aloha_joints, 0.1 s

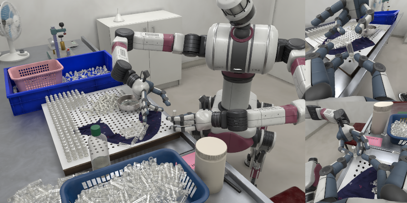R joints 158 74 54 103 -22 -48 18, 674 -257 128, 28 85 -44, 94 -34 -7, 27, tips 0 -23 145, 23 102 129, 0 21 147, -23 98 133. L joints 109 14 98 79 -38 -35 7, 671 -200 75, -12 -97 -20, -97 15 -16, 11, tips 0 3 141, 23 -62 147, 0 -25 148, -23 -40 147. Torso joints 17. Camera 1611 30 676, -83 -29 -48, -31 95 -4
[1.909, 0.249, 1.716, 1.372, -0.658, -0.620, 0.123, 0.09, 0.000, 0.003, 0.141, 0.023, -0.062, 0.147, 0.000, -0.025, 0.148, -0.023, -0.040, 0.147, 2.756, 1.294, 0.938, 1.797, -0.387, -0.829, 0.317, 0.21, 0.000, -0.023, 0.145, 0.023, 0.102, 0.129, 0.000, 0.021, 0.147, -0.023, 0.098, 0.133, 0.017]

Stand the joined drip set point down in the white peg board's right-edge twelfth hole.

[1.930, 0.236, 1.702, 1.357, -0.671, -0.618, 0.127, 0.00, 0.000, 0.001, 0.140, 0.023, -0.062, 0.147, 0.000, -0.020, 0.147, -0.023, -0.041, 0.147, 2.855, 1.262, 0.924, 1.819, -0.597, -0.862, 0.607, 0.21, 0.000, -0.023, 0.145, 0.023, 0.102, 0.129, 0.000, 0.021, 0.147, -0.023, 0.103, 0.129, 0.016]
